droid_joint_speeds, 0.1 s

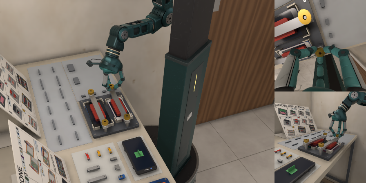R joints -78 -17 115 14 -60 158, 111 261 70, 0 0 -100, 13 -99 0, 21, tips 0 -19 152, 16 9 152, -16 9 152. Torso joints 825. Base. Camera -661 1200 1030, 43 -64 -63, -82 -58 3

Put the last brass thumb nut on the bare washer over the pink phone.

[0.00, 0.00, 0.00, 0.00, 0.00, 0.00, 0.85, 0.000, -0.103, 0.040, 0.120, 0.095, 0.070, -0.123, 0.082, 0.061, 0.000, 0.000, 0.000, 0.00]
